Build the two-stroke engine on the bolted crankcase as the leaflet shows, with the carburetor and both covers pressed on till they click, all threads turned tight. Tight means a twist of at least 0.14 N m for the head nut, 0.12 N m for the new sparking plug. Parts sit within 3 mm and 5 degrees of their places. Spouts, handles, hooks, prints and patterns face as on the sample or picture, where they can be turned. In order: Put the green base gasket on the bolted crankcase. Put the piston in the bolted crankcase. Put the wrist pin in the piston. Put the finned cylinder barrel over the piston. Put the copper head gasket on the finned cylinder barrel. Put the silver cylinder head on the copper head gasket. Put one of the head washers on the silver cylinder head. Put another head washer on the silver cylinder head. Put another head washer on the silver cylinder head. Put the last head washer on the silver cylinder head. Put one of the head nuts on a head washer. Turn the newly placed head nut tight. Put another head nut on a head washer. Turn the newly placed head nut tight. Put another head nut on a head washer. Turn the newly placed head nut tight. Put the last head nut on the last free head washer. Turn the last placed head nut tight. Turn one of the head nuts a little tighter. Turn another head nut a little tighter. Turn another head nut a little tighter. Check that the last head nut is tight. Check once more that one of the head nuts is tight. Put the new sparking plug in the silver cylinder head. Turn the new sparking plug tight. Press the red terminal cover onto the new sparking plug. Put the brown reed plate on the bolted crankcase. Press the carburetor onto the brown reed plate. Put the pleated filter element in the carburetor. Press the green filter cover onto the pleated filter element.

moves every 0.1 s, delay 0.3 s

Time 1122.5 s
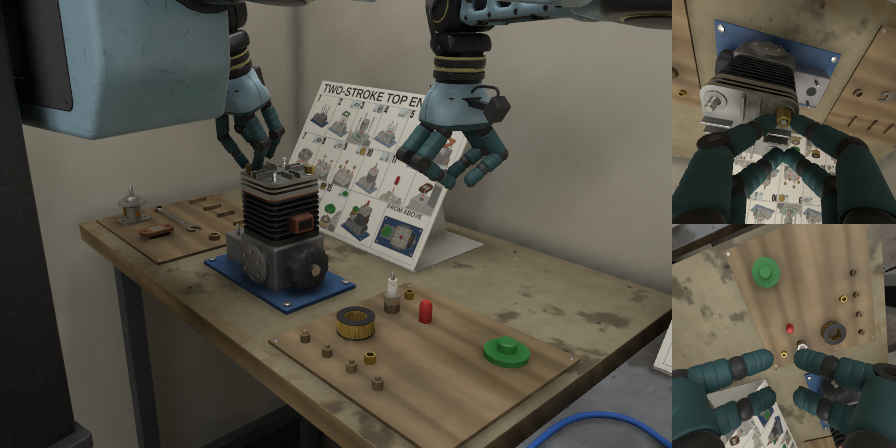C520 R536553431500600501408500462014t519485609i519515609m481515609r481485609e556491357 L470553475517595525417500556011t518514631i519486632m481493631r481507631e407469506

L491499498500431500500
L491500497500430500500i500501500r500502500e516508496
L492500495501429500500
L492500494501429500500
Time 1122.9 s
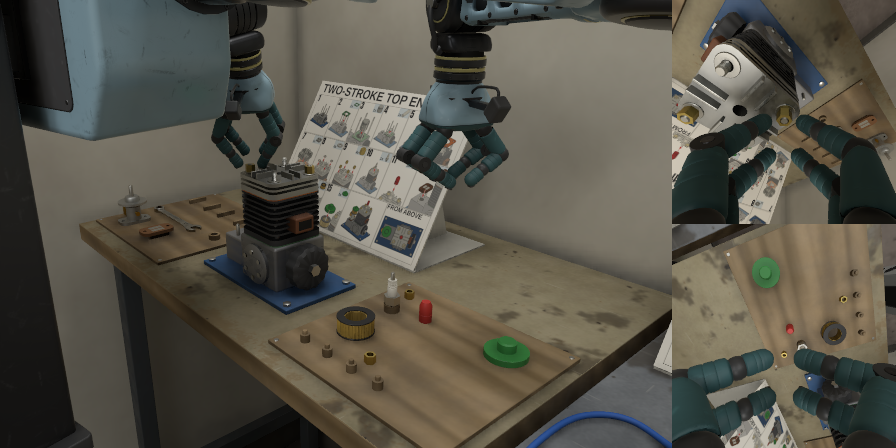C520 R536554431500600501408500462014t519485609i519515609m481515609r481485609e556491357 L467552476499595530400500496020t518518631i519482631m481484631r481515631e414470505

L494499493501429500500
L495499493500429500500
L497500492500429500500e489506505
L498500492500429500500
